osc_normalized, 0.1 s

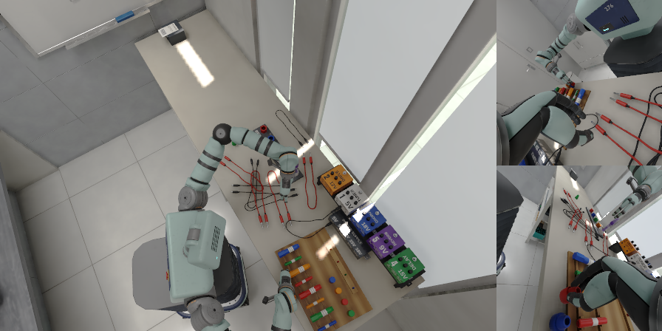R 441 -152 58, 1 0 -100, 32 95 0, 8, tips 13 28 104, 17 48 105, 3 49 105. L 518 185 163, 0 0 -100, 25 97 0, 21, tips 13 -23 104, 18 -56 105, 3 -56 105. Base. Camera 384 -283 1509, 0 43 -90, 98 -18 -8

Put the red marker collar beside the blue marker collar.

[-0.003, -0.001, -0.028, 0.000, 0.000, 0.000, 1.00, -0.001, -0.011, 0.005, 0.000, 0.000, 0.000, 0.000, 0.000, 0.000, 0.000, 0.000, 0.000, 0.000, 0.000, 0.000, 0.48, 0.000, 0.000, 0.000, 0.000, 0.000, 0.000, 0.000, 0.000, 0.000, 0.000, 0.000, 0.000]
